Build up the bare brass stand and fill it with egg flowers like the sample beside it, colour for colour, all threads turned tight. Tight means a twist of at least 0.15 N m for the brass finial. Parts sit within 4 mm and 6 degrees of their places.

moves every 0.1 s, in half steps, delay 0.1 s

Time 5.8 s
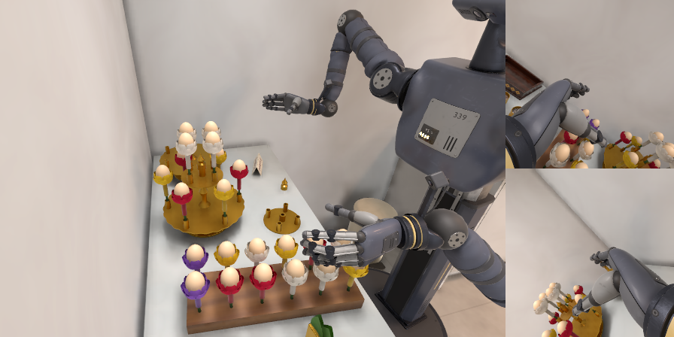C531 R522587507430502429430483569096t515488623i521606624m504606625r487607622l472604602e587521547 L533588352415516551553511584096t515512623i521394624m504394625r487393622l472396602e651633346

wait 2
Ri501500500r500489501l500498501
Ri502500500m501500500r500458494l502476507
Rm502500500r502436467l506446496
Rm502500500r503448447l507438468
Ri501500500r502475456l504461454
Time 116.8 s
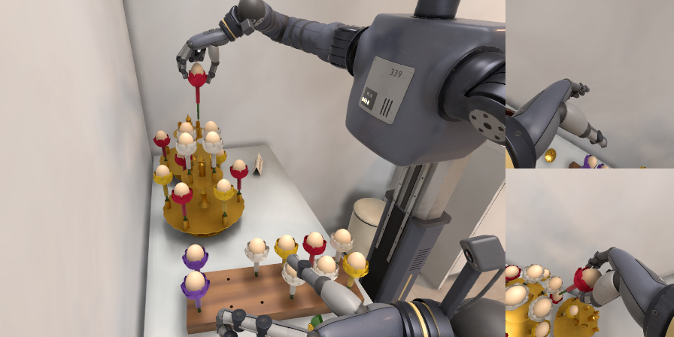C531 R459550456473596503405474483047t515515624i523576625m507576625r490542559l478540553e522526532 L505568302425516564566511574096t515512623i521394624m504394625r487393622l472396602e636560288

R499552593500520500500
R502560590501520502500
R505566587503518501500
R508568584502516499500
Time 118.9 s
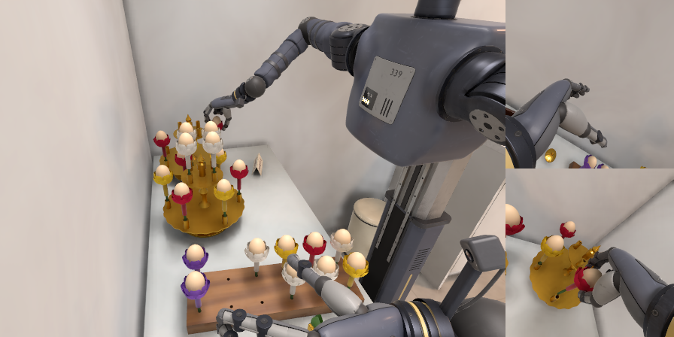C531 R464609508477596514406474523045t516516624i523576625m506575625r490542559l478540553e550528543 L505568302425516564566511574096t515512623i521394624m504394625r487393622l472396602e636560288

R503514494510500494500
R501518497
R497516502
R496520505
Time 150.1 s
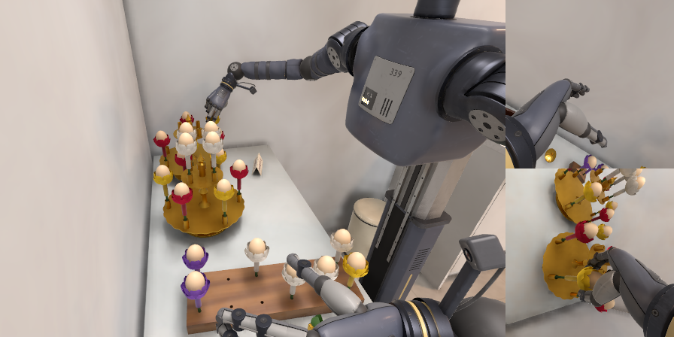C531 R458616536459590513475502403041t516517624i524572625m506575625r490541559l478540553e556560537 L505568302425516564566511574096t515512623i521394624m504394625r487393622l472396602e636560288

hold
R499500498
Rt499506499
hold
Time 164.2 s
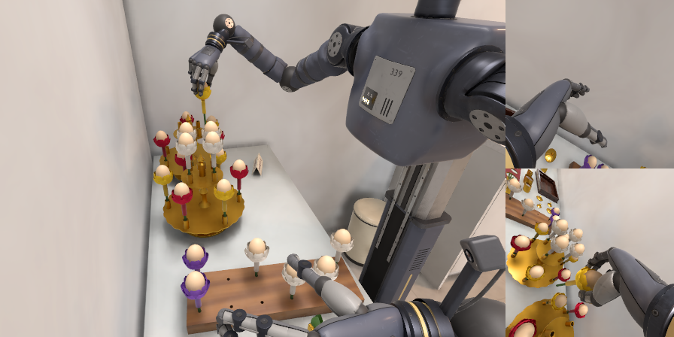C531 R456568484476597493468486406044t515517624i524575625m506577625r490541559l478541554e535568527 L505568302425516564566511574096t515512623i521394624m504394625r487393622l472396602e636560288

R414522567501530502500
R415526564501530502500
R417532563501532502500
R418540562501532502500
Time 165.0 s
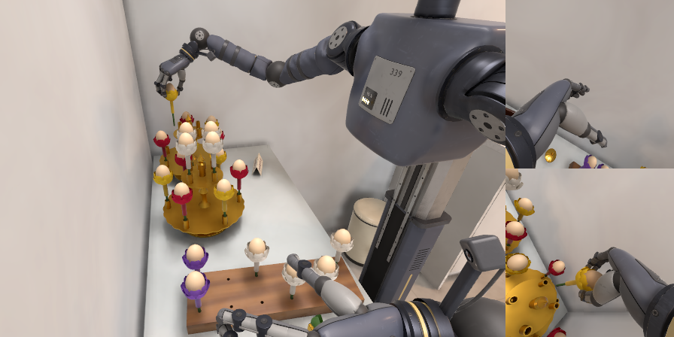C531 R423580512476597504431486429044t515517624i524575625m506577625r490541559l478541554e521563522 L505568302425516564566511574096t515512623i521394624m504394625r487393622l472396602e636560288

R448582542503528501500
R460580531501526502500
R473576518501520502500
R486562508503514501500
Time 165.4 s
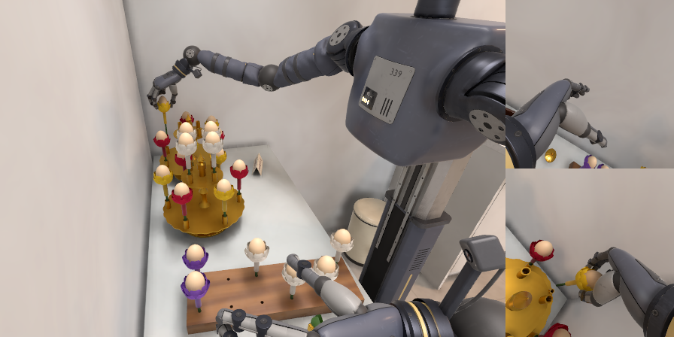C531 R410598524478597510416486448044t514517624i524575625m506577625r490541559l478541554e515566516 L505568302425516564566511574096t515512623i521394624m504394625r487393622l472396602e636560288

R494546501503510501500
R497526499501506502500
hold
hold
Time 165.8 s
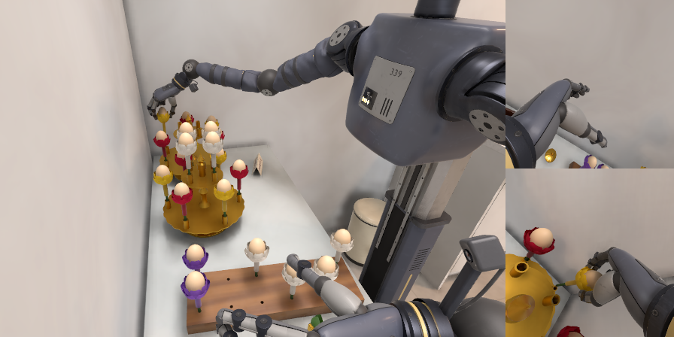C531 R408609525479597512412486455044t514517624i524575625m506577625r490541559l478541554e514569513 L505568302425516564566511574096t515512623i521394624m504394625r487393622l472396602e636560288

R501500497
hold
R501502497502500499500
R504508495510500497500
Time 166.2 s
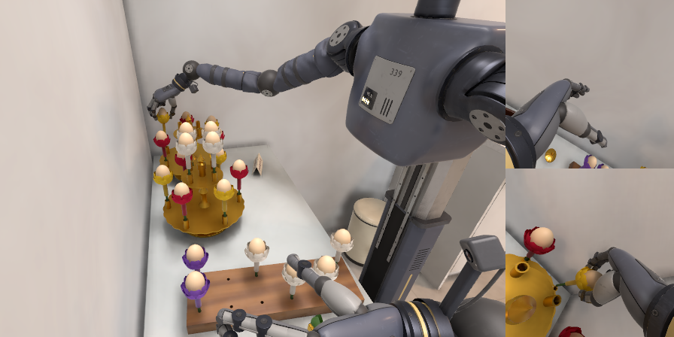C531 R408609525478597512412486455044t514517624i524575625m506577625r490541559l478541554e515569513 L505568302425516564566511574096t515512623i521394624m504394625r487393622l472396602e636560288

R505514492512500497500
R501516497509500499500
R496518500
R494520501
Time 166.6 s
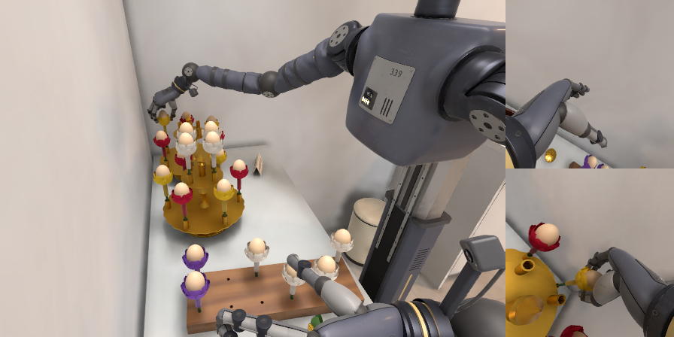C531 R409612524480596519412491454044t515517624i524575625m506577625r490541559l478541554e515570513 L505568302425516564566511574096t515512623i521394624m504394625r487393622l472396602e636560288

R496522500
R498512501
hold
R500498500
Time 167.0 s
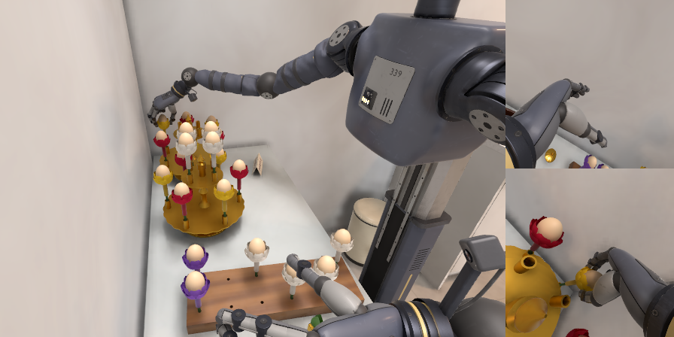C531 R407616524480596519412491454044t515517624i524575625m506577625r490541559l478541554e514571511 L505568302425516564566511574096t515512623i521394624m504394625r487393622l472396602e636560288

hold
R500502500
R500512500
R502520499
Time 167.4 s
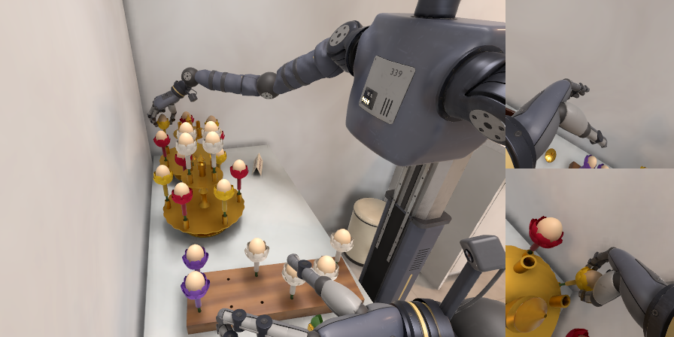C531 R407616525480596519412490454044t515517624i524575625m506577625r490541559l478541554e514571511 L505568302425516564566511574096t515512623i521394624m504394625r487393622l472396602e636560288

R504520500
R504514500
hold
Ri500497500m501496499
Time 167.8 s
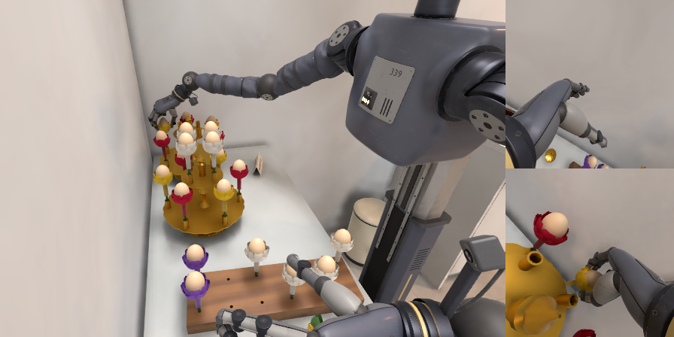C531 R408620524480596519412490454043t514517624i524575625m506577625r490541559l478541554e514572510 L505568302425516564566511574096t515512623i521394624m504394625r487393622l472396602e636560288

hold
hold
hold
Rt501505500
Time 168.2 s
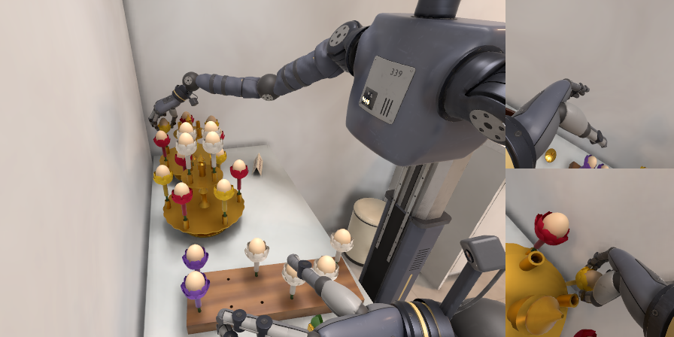C531 R408620524480596519412490454043t514517624i524574625m507576625r490541559l478541554e514572510 L505568302425516564566511574096t515512623i521394624m504394625r487393622l472396602e636560288

Rt500502500i500499500m500499500
Rt500499500i500501500m500501500
Rt500498500i500502500m500502500
Rt500497500i500504500m500503500
Rt500496500i500504500m500504500
Rt500491500i500511500m500509500r500500502l500500502
Rt501486500i500516500m500514500l500499504
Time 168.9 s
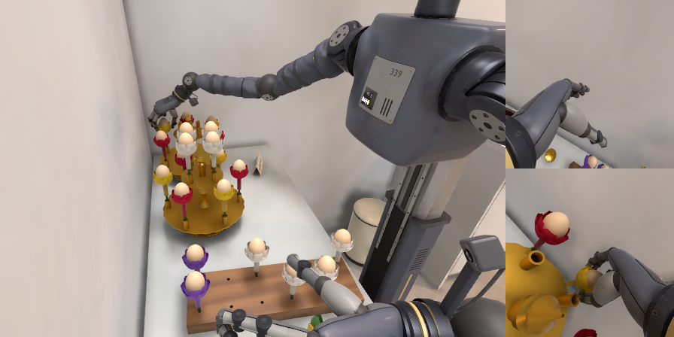C531 R408620524480596519412491454051t514513624i524578625m507580625r490541559l478541554e514572510 L505568302425516564566511574096t515512623i521394624m504394625r487393622l472396602e636560288

hold
Rr500500502l500500502
Rr500500502l500500502
hold
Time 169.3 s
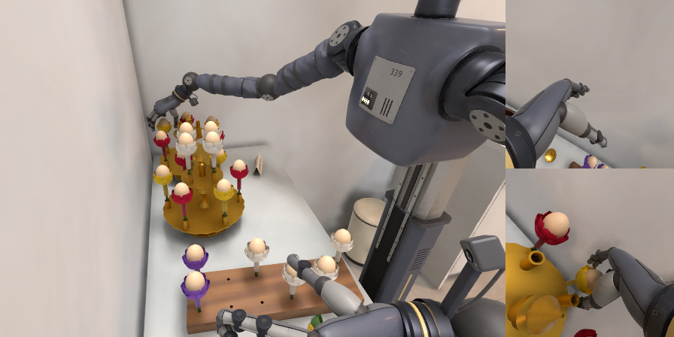C531 R408620524480596519412490454077t515501624i524593625m507593625r490541562l478540557e514572510 L505568302425516564566511574096t515512623i521394624m504394625r487393622l472396602e636560288

Rr500500502
R502486499r500500502l501499501
R502468499
R503448501499500498500r500500502
R506436499496498498500r500499501
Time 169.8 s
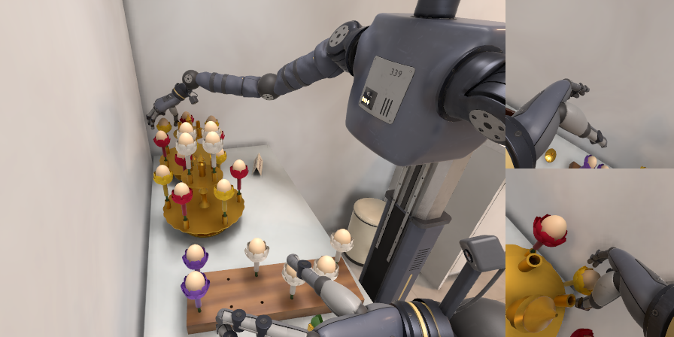C531 R408618524480596519412490454078t515500624i524593625m507593625r490541564l478540559e515571511 L505568302425516564566511574096t515512623i521394624m504394625r487393622l472396602e636560288

R520434495495492496500r500499501
R539444491493486492500
R555452486490482487500
R567456484488478484500
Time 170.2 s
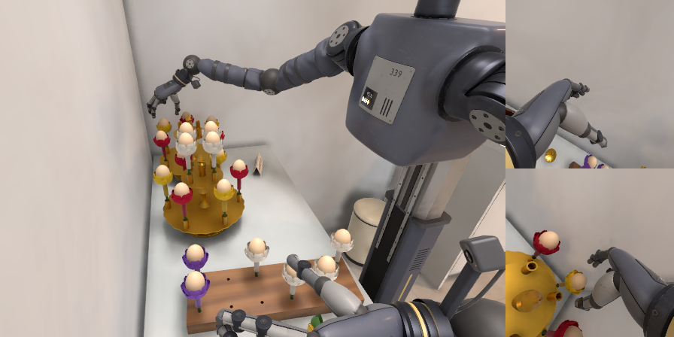C531 R413604523482597515414492449078t515500624i524593625m507593625r490540566l479539559e517568516 L505568302425516564566510574096t515512623i521394624m504394625r487393622l472396602e636560288

R569462483487476482500
R564470483489476481500
R558478484491480485500
R552488486493484488500
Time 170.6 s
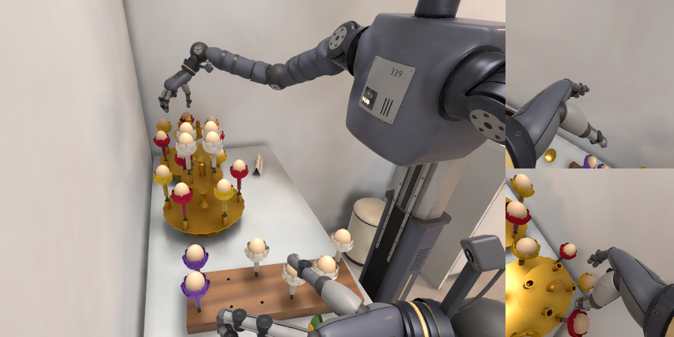C531 R427596519492600505423497436078t515500624i524593625m507593625r490540566l479539559e523565523 L505568302425516564566511574096t515512623i521394624m504394625r487393622l472396602e636560288

R538504489494488490500
R520520495496492493500
R508522498497496495500
hold
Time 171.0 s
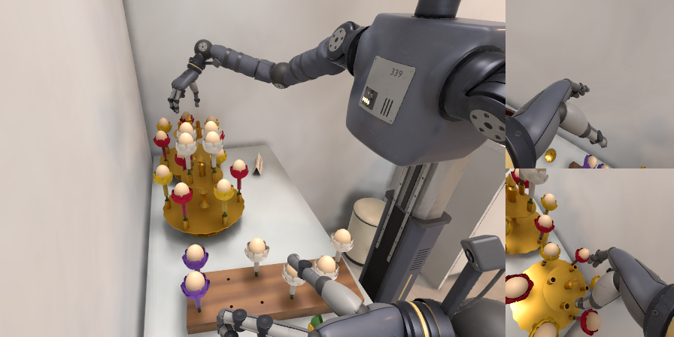C531 R435596517499600501429500430078t515500624i524593625m507593625r490540566l479539559e526565525 L505568302425516564566511574096t515512623i521394624m504394625r487393622l472396602e636560288

hold
hold
R503514501502498499500t500502500i500498500m499498500
R503528501t500510500i500490500m499490500
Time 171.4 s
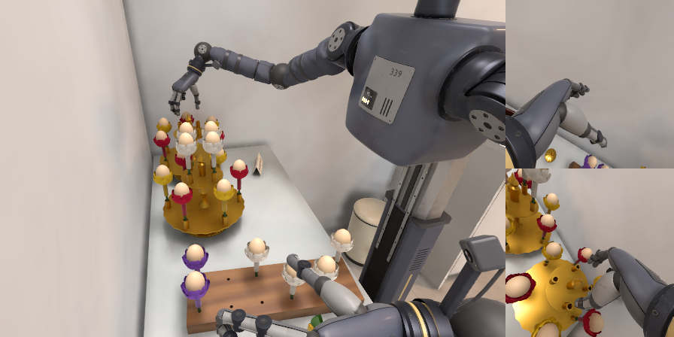C531 R436597516500600500430500429078t515500624i524593625m507593625r490540566l479539559e526565524 L505568302425516564566511574096t515512623i521394624m504394625r487393622l472396602e636560288

R501538502t500512500i500488500m500488500
R500538500t500512500i500488500m500488500
R500538500t500511500i500488500m500488500
R500534500t500510500i500490500m500490500
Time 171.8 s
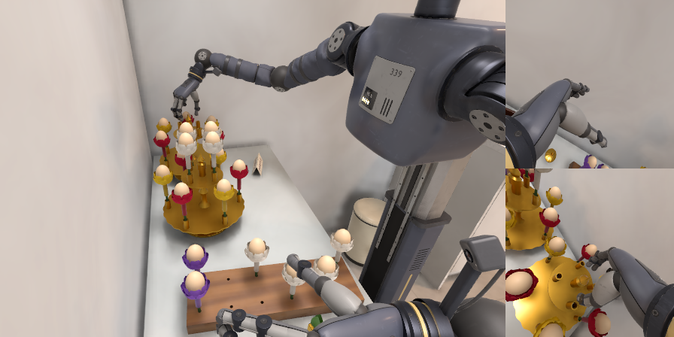C531 R436603516501600501430501428059t515510624i524583625m506583625r490540566l479539559e527568523 L505568302425516564566511574096t515512623i521394624m504394625r487393622l472396602e636560288

R502530499t500508500i500495500m500495500
R500524500t500502500i500497500m500497500
R500516500t500503500
R500508500t500503499i499496499m500497499
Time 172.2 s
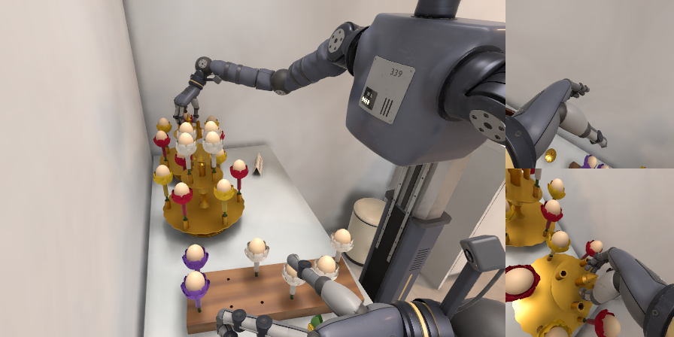C531 R436611516501600501430501428037t515521625i524573625m506573625r490540566l479539559e527570522 L505568302425516564566511574096t515512623i521394624m504394625r487393622l472396602e636560288

Rt500502500i500499500m500499500
hold
R500500500
hold
Rt500504500i500496500m500496500
Rt500505500i500495500m500495500
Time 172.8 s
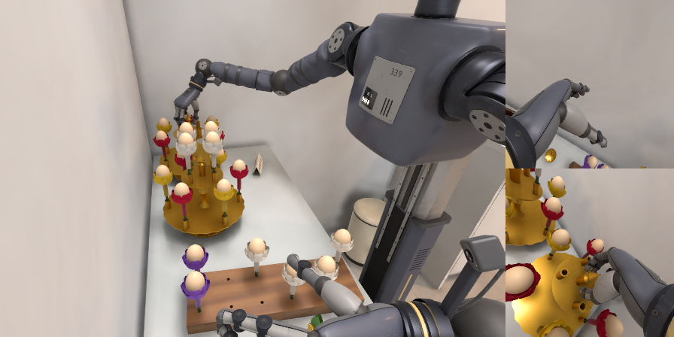C531 R436612516500600501430501428034t515522624i524571625m506571625r490540566l479539559e527571522 L505568302425516564566511574096t515512623i521394624m504394625r487393622l472396602e636560288

Rt500505500i500495500m500495500
Rt500505500i500495500m500495500
Rt500504500i500495500m500495500
Rt499500500i500497500m500500499
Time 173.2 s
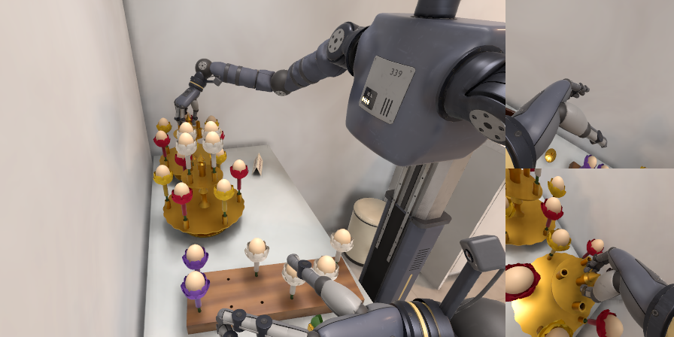C531 R436612516500600501430501428025t515527625i524566626m506567625r490540566l479539559e527571522 L505568302425516564566511574096t515512623i521394624m504394625r487393622l472396602e636560288

Rt501511497i499495498m500495498r500500499l500500499
Rt502523492i498490496m500490495r500500497l500500497
R501500502500504500500t503531487i497485495m499485494l501500497
R500500500500524500500r500500497
R500498500501548502500i497485495m499485494r500500497l501501498
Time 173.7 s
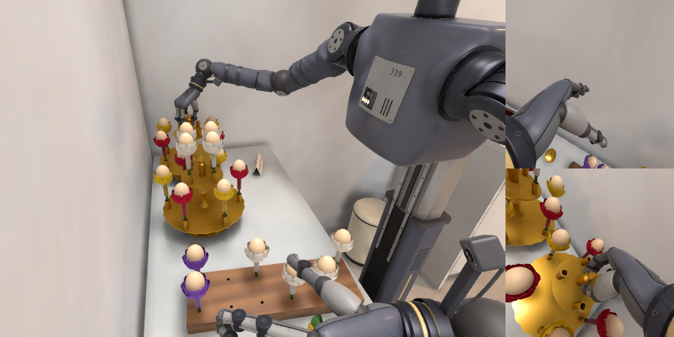C531 R436612516501600500429501429019t515530624i524564625m506565625r490540563l479539557e527571522 L505568302425516564566511574096t515512623i521394624m504394625r487393622l472396602e636560288

R500498500501572502500l501500498
R500500500500586500500r500500497l500500498
R500500500500590500500i498484494r500500497l500500498e531524498
R498500501500588500500
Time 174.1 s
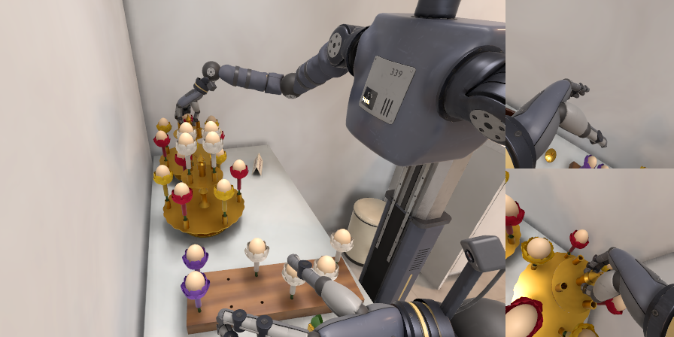C531 R436612516501600501402501478019t515530624i523564625m506564625r490540560l479540554e537574524 L505568302425516564566511574096t515512623i521394624m504394625r487393622l472396602e636560288

R498498501500580500500t503528489r500501497l500501498
R499498503500564500500
R499498503500536500500
R499498503500514500500t503529488r499501499l500501499
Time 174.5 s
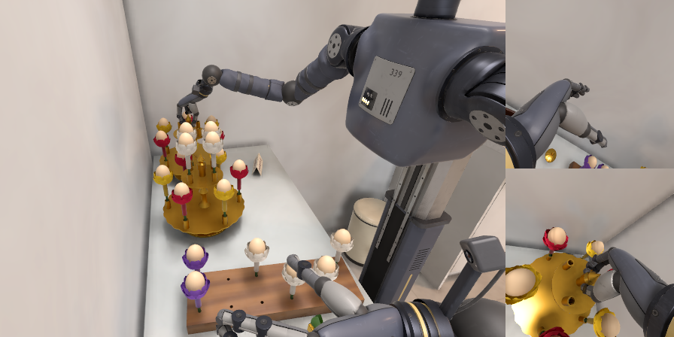C531 R436612516500600500405500530019t515530624i524563625m506564625r490541557l479541552e538580520 L505568302425516564566510574096t515512623i521394624m504394625r487393622l472396602e636560288

hold
hold
R501498502500514500500m500487494r500502499
R501498502500528500500
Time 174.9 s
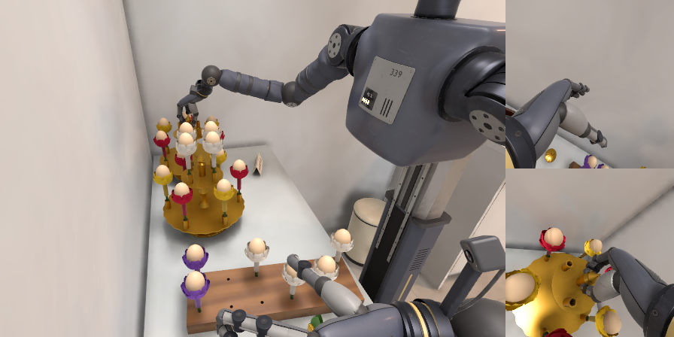C531 R436612516500600500406500533019t515530624i524563625m506564625r490541556l478541551e537580520 L505568302425516564566510574096t515512623i521394624m504394625r487393622l472396602e636560288

R501498502500534500500
R501498502502532499500
R501498502502520499500
hold
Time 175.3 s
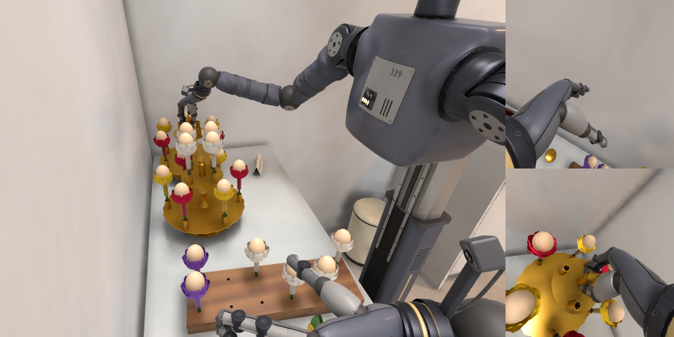C531 R436612516500600500415500553019t515530624i524563625m506564625r490543556l478541551e535583516 L505568302425516564566510574096t515512623i521394624m504394625r487393622l472396602e636560288

hold
R501498502500526500500
R501498502500552500500
R501498502500562500500
